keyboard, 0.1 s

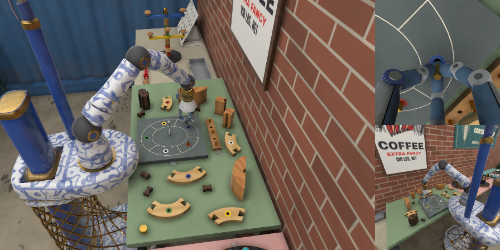R -12 1003 1149, 0 100 0, 99 0 12, 7, tips 0 -12 146, 10 6 146, -9 5 146. Base. Camera 1068, -1 67 74, 100 2 0

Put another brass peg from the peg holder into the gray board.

> f1 x7
